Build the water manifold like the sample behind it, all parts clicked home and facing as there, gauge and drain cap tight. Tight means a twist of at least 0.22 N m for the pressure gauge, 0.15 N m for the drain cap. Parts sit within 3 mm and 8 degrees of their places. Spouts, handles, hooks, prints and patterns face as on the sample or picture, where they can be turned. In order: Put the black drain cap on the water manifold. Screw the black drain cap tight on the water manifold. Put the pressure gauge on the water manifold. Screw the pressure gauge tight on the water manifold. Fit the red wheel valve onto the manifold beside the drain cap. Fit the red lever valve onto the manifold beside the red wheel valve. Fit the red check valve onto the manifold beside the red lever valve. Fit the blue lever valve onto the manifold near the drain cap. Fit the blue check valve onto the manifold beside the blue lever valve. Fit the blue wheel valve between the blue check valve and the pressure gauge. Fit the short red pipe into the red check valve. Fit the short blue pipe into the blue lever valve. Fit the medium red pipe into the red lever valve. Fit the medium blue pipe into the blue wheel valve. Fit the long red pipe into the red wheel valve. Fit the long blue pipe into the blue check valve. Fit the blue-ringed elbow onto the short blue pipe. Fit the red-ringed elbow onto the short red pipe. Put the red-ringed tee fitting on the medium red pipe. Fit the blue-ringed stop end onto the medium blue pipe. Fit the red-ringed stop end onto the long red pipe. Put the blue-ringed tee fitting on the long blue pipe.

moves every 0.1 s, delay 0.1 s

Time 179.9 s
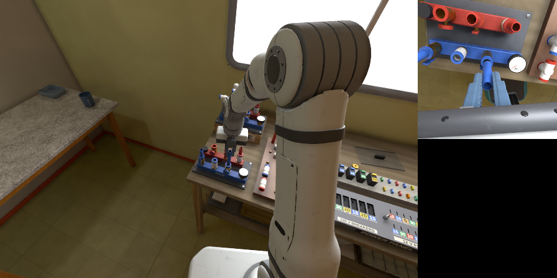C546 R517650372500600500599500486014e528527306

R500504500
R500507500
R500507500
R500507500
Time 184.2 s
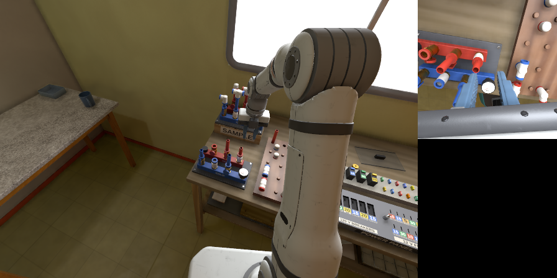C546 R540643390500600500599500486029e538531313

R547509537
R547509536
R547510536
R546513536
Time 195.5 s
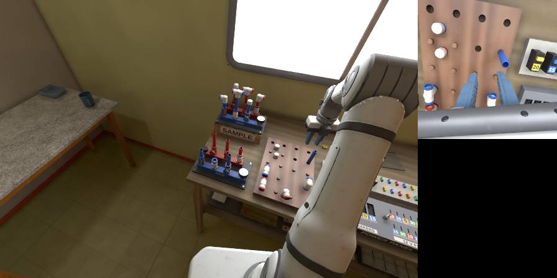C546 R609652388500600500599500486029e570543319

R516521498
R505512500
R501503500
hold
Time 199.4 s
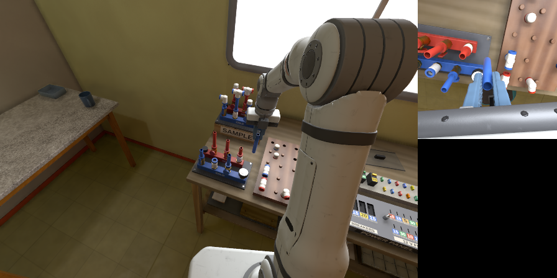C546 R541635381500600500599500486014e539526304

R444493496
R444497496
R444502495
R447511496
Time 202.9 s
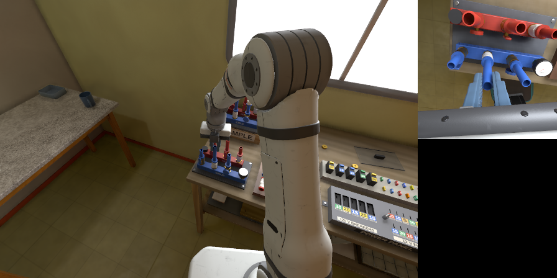C546 R502650378500600500599500486014e521531311

R500498500
hold
hold
R500497500500500500510
hold
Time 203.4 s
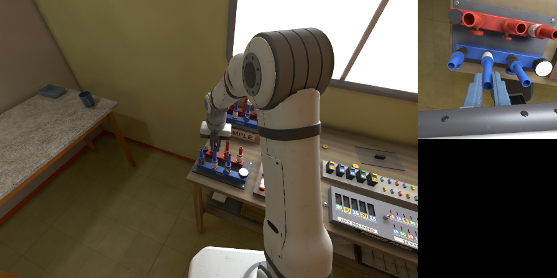C546 R502650377500600500599500486014e522530310

hold
hold
R500499500500500500514
R501490500
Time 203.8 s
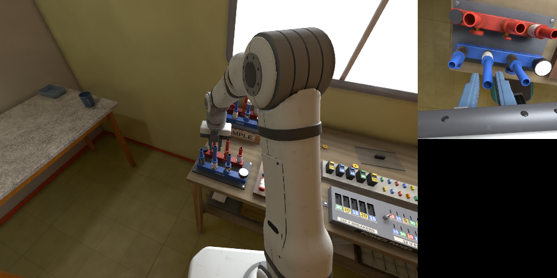C546 R502649378500600500599500486028e522530309

R503478499
R516469496500502500500
R531469492500503500500
R546481488500504500500
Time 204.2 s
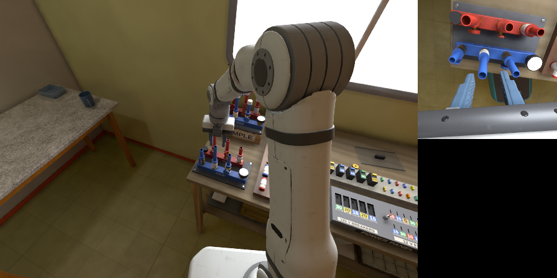C546 R506640377500600500599500484038e524527305

R554496486500504500500
R556508486500504500500
R557513486500504499500
R556515485500504499500
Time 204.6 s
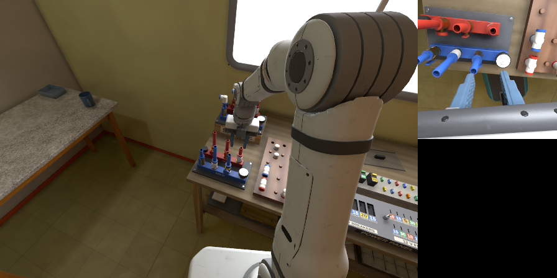C546 R527639372499600500598501479038e532523298

R556515486500504499500
R556515486499504500500
R557515486499503500500
R556515486500503499500
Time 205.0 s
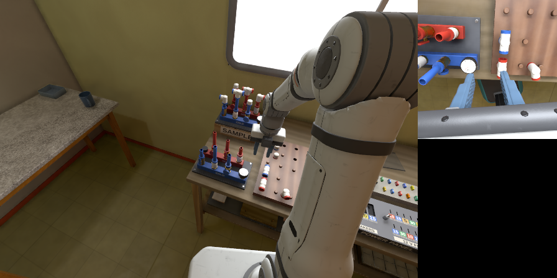C546 R550645366499600500596501474038e540523298

R556514486500504499500
R556515486500504499500
R556515486500504500500
R556516486500504499500
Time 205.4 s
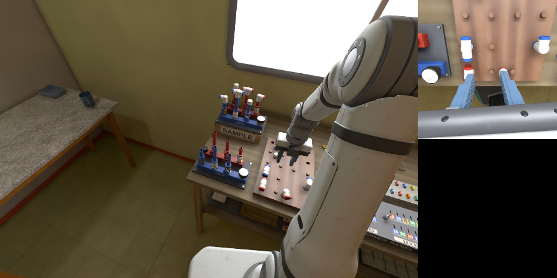C546 R573651360499600500595501469038e550525299

R555518487500504499500
R552523488500504499500
R548527489500503500500
R534528492500503500500
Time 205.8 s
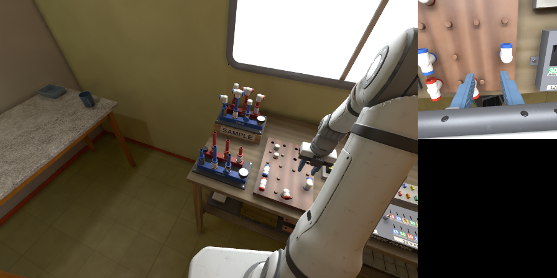C546 R594659355500600500593501464038e562529302

R520525495
R507516498
R502506499500500499500
hold
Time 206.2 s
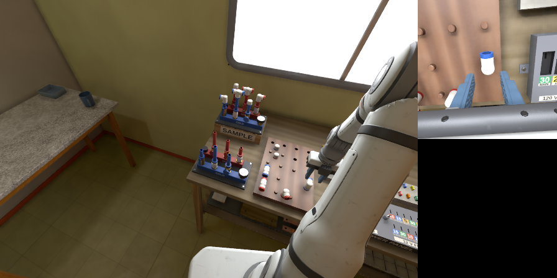C546 R602667353499600500592501462038e570534307

hold
hold
R500508501
R501517501
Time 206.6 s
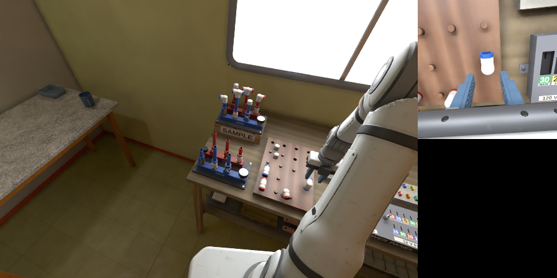C546 R602667353500600500592500462038e570534307

R501529501
R501534500
R500531499
R500522500
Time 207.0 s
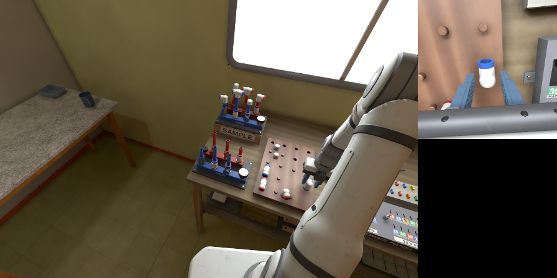C546 R602679353500600500592500462038e574540312

R500511500
hold
R500500500
R500500500500500500462
R500500500
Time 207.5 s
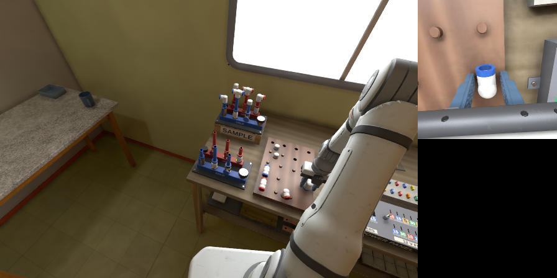C546 R602683354500600500592500462038e576543316

hold
hold
hold
hold
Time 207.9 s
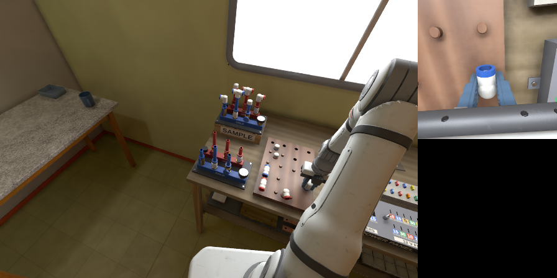C546 R602683354500600500592500462023e576543316

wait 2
R500490500500499500500
R498479501500498500500
R487466503500492500500
R474461506500486500500
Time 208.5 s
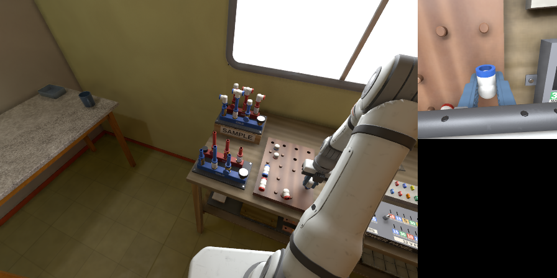C546 R601678354500600500593500464023e575541314

R461462510500481500500
R453467513500480500500
R448472514500480500500
R446475514500481501500
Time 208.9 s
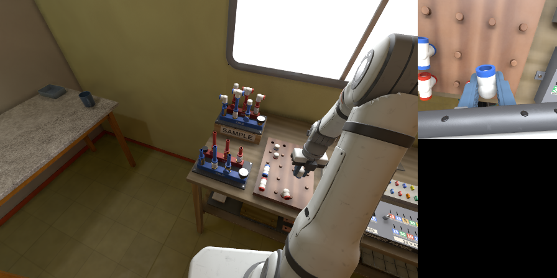C546 R585663358501600500599499488023e562532308

R445477514500480501500
R445478515500480501500
R445478515500480500500
R446478515500481500500
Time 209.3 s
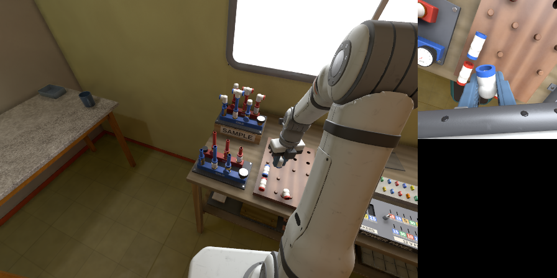C546 R563654364500600500599500516023e549527304

R446478515500481501500
R445478515500480501500
R445478515500480501500
R445479515500480501500
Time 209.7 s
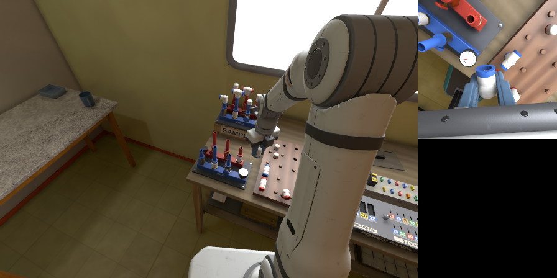C546 R541645370501600500591499542023e539524301

R445481516500480501500
R444483516500480500500
R442487516500481500500
R442491516500481501500
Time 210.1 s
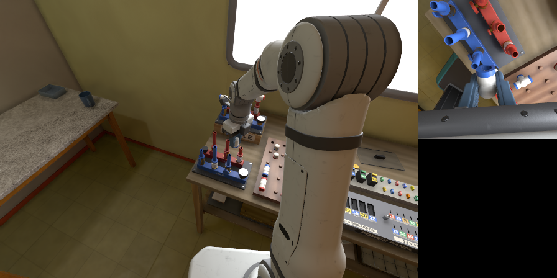C546 R519638376501600500575499566023e531524301

R442499516500480501500
R444507515500480501500
R451523513500480500500
R462536510500481501500
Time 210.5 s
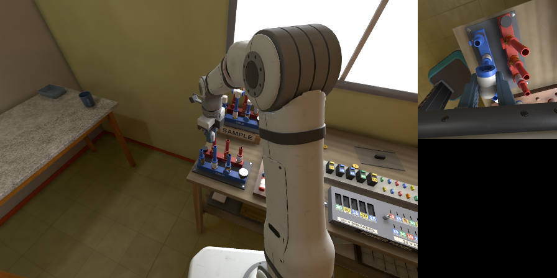C546 R495638382500600500555500584023e521528306

R478539506500486501500
R491532503500491501500
R499518500
R500507499501498500500
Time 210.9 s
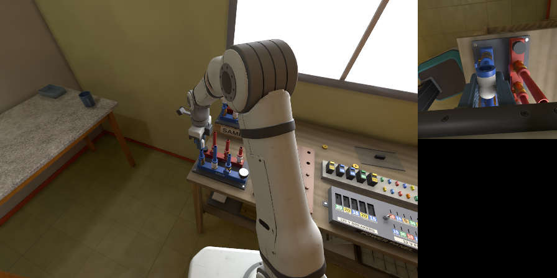C546 R487652384500600500539500592023e514536315

hold
R500500500
hold
R501501500
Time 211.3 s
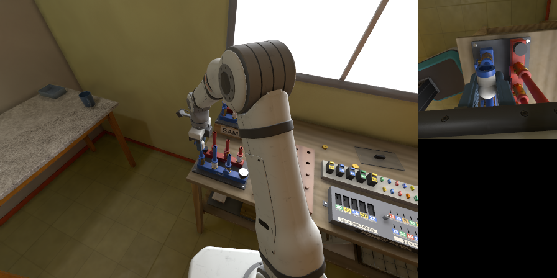C546 R487653384500600500538500593023e514536316

R500504498
R500506498
R500508499
R500507500
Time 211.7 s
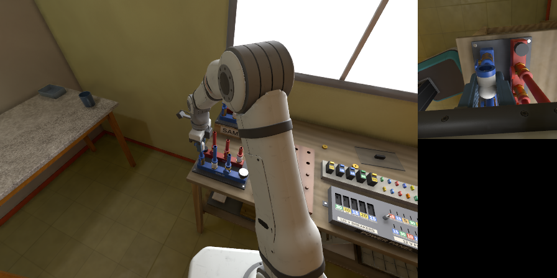C546 R487655383500600500538500593023e513537316

R500507500
R500507500
R500507500
R500507500
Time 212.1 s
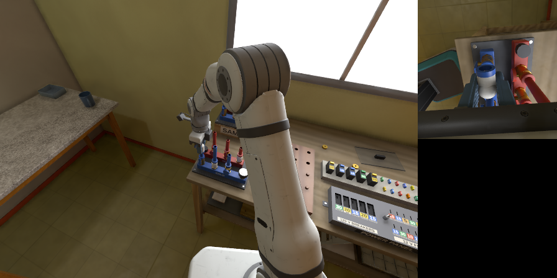C546 R487658383500600500538500593023e513538318

R500508500
R500508500
R501510500
R501513500
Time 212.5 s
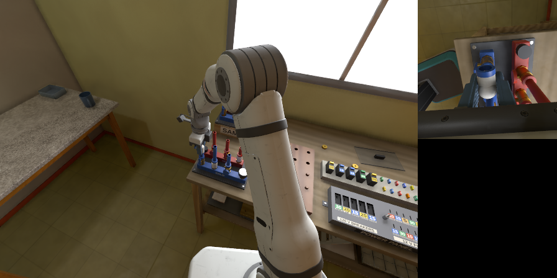C546 R487659384500600501538499593023e512539319

R500515500
R500517500
R501518500
R501519500
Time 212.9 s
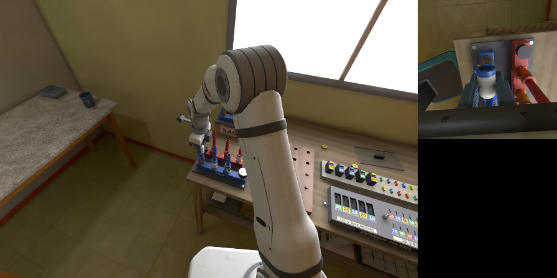C546 R487659385500600501538499593023e512539320

hold
R501519500
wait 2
R501511500
R501504500
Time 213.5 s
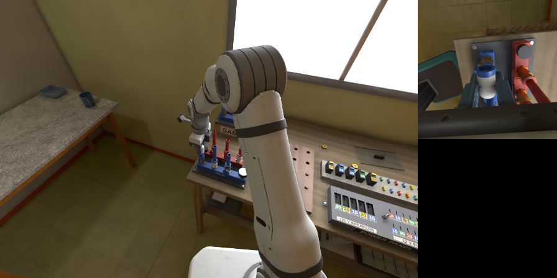C546 R487659385500600501538499593023e512539320

R501500500
R501497500
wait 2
R500499499
hold
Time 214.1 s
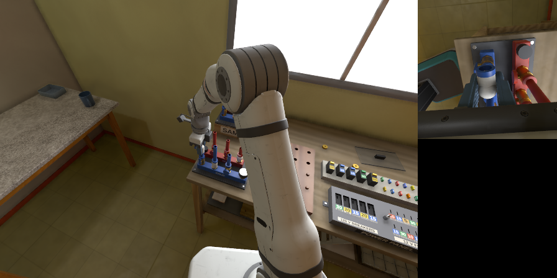C546 R487659383500600500538500593023e513539318

hold
hold
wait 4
R500500500500500500510
hold
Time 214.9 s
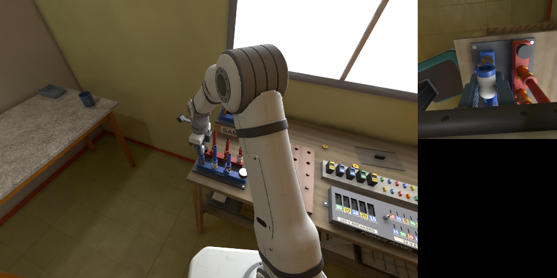C546 R487659383500600501538499593023e512539318

hold
hold
hold
R500492499
R501480500499500500504
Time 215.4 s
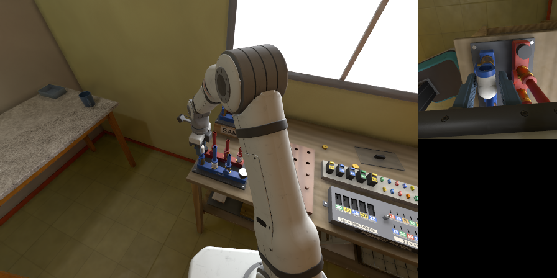C546 R487659383500600501538499593033e512539318

R505466498500504500500
R513457495500510500500
R526461488500515500500
R539473482500518500500
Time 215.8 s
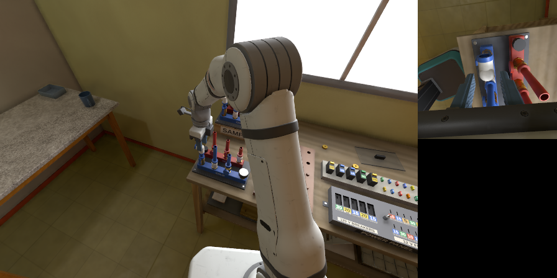C546 R489648382500600500543500590037e516533312

R549489478500519500500
R552498477500520500500
R553505476499520500500
R553508476499520500500
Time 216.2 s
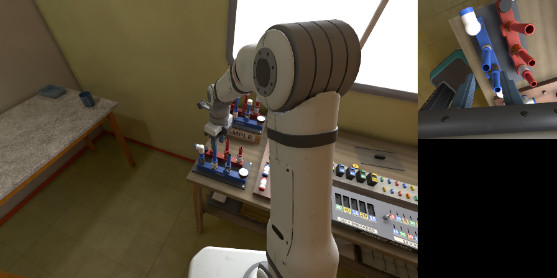C546 R507641375500600501565500576037e525526303

R552511477500519499500
R552512477500519499500
R551514477500519499500
R551514477500520500500
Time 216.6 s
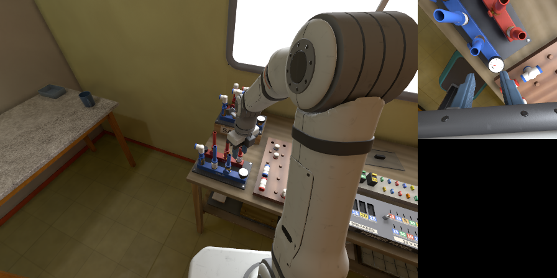C546 R528645366500600500583500556037e533523298

R551514477500520500500
R551514477499519499500
R551516477499519499500
R551518477500519499500
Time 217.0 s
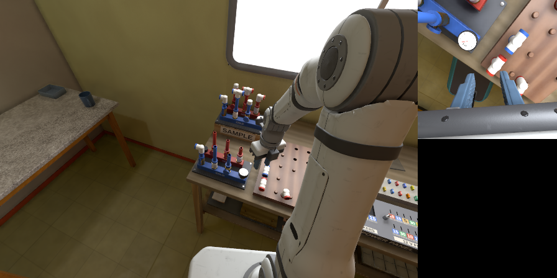C546 R549651356499600500595501531037e541522296

R549521478500519499500
R546525479500519499500
R536528485500516500500
R523527490500512500500
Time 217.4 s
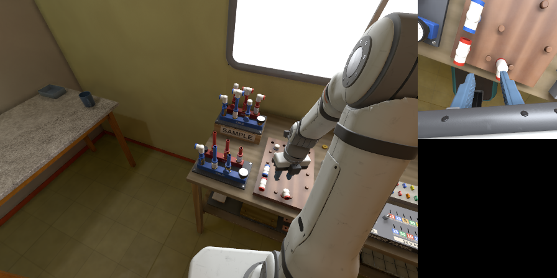C546 R569659348500600500600500505037e551524298

R510519496499507499500
R503509499
hold
hold
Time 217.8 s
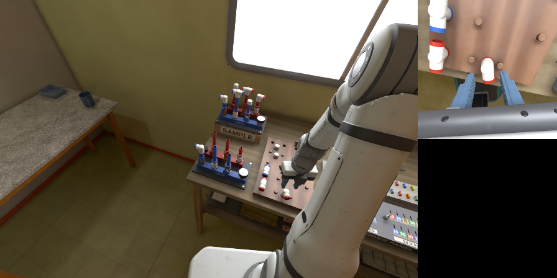C546 R575667345500600500600500493037e556528303

R500507500
R500515500
R500525499
R500529500501499500500
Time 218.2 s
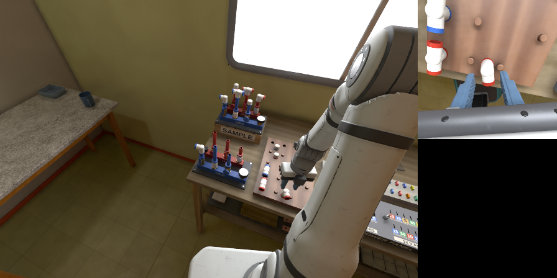C546 R575670345500600500600500493037e557529305

R500527499
R500520500
R500510500
hold
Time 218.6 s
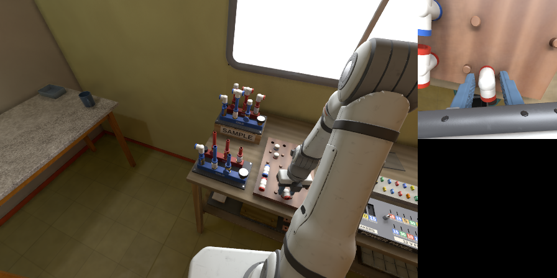C546 R575680345500600500600500494037e561535313

hold
R500499500500500500463
hold
R500500500
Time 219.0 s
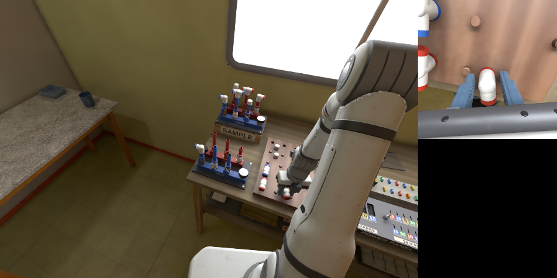C546 R575681345500600500600500494037e561536314

hold
hold
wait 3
R500491500
R499481501500499500500
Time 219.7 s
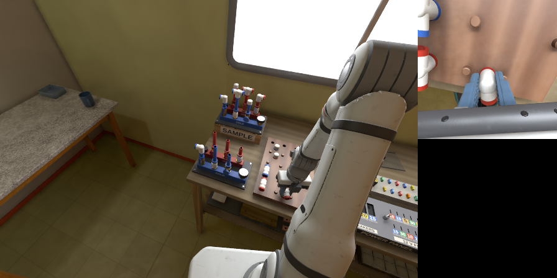C546 R575681345500600500600500494023e561536314

R492470507500490500500
R484464514500480500500
R475464524500474500500
R469468530500472500500
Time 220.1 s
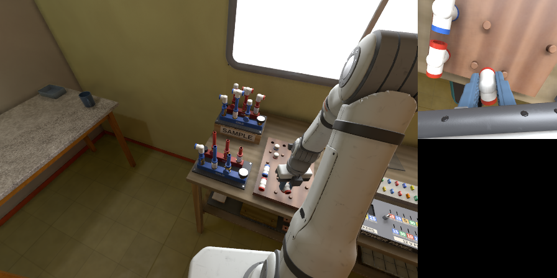C546 R572671348500600500600500507023e556530307

R465474535500471501500
R463477536500471501500
R462479536500471501500
R462479536500471500500
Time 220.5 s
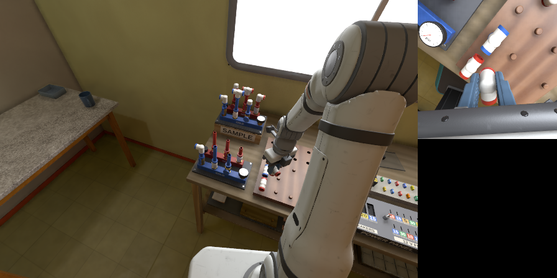C546 R559659360500600500589500545023e546527305

R462480537500471500500
R462481537500471501500
R462484537500472501500
R463489535500473501500
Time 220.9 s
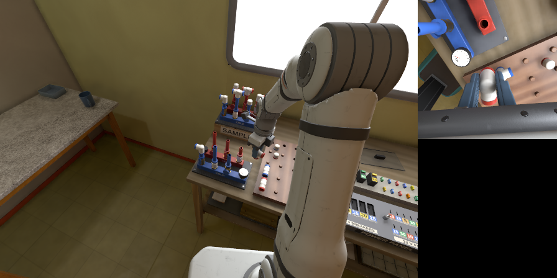C546 R543651375500600500564500577023e539528308

R472499527501479500500
R483509516501487500500
R493510507
R498504502500498501500
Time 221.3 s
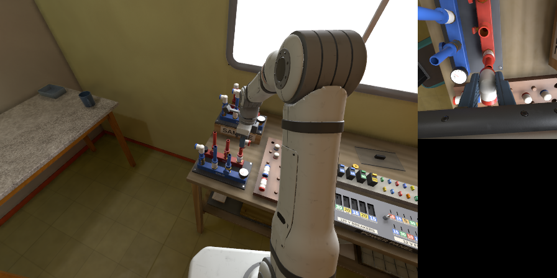C546 R531650386500600500539500592023e534532314

hold
R501500499500500500500
hold
hold
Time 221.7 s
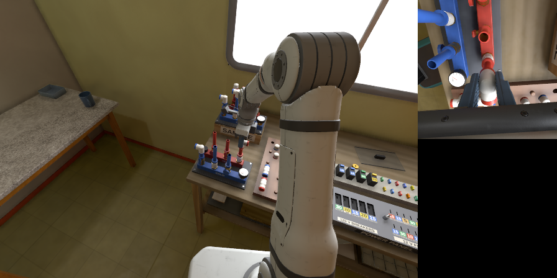C546 R531651387500600500537500593023e534533315

R500501500
R501504500
R501506500
R501507500
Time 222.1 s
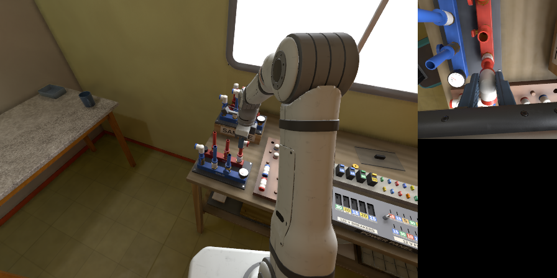C546 R531652387500600500537500593023e534533316

R501507500
R500507500
R500508500
R500507500
